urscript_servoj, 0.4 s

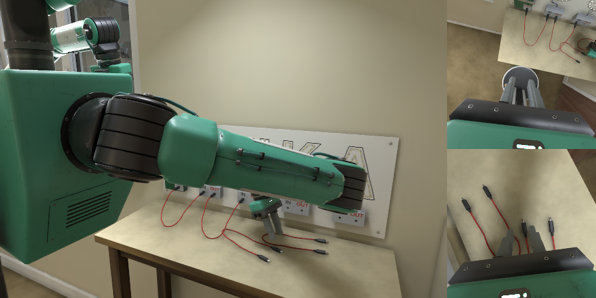R joints 68 40 -89 95 -119 102 -24, 571 -288 58, -7 -42 -90, -99 16 0, 32. L joints 129 40 -84 135 -58 94 -75, 336 132 464, 20 4 -98, 15 -99 -1, 26. Torso joints 739. Camera -210 -586 532, 82 52 -23, 54 -84 0
servoj([1.1817, 0.6937, -1.5495, 1.6528, -2.0750, 1.7770, -0.4243]) # right
rq_move(182) # right
servoj([2.2527, 0.7032, -1.4616, 2.3490, -1.0144, 1.6429, -1.3154]) # left
rq_move(195) # left
set_torso([0.739])

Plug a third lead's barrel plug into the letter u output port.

servoj([1.1641, 0.7012, -1.5522, 1.6530, -2.0851, 1.7493, -0.4238]) # right
servoj([2.2524, 0.7026, -1.4620, 2.3479, -1.0147, 1.6430, -1.3160]) # left
